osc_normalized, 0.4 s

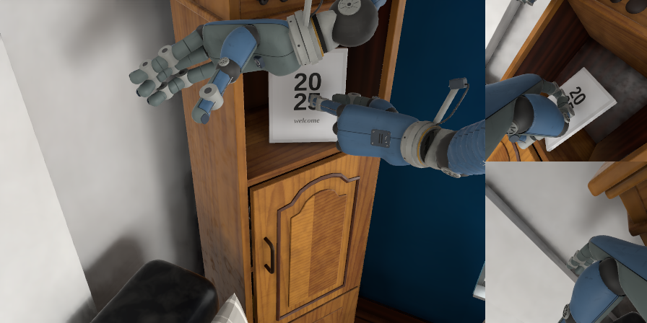R 862 -266 320, 85 38 -36, 39 -92 -7, 154, tips 26 -17 196, 37 167 199, 7 168 200, -22 168 194. L 425 -432 113, -33 -89 -33, -94 35 0, 0, tips 56 -123 151, 50 -175 193, 9 -65 103, -18 -60 95. Camera 932 431 677, -21 -78 -59, -96 28 -4

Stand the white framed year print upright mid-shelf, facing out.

[-0.003, -0.005, 0.001, 0.000, 0.000, 0.000, -1.00, 0.000, 0.000, 0.000, 0.000, 0.000, 0.000, 0.000, 0.000, 0.000, 0.000, 0.000, 0.000, 0.421, -0.125, 0.167, -0.138, 0.049, 0.011, 1.00, 0.000, 0.000, 0.000, 0.000, 0.000, 0.000, 0.000, 0.000, 0.000, 0.000, 0.000, 0.000]
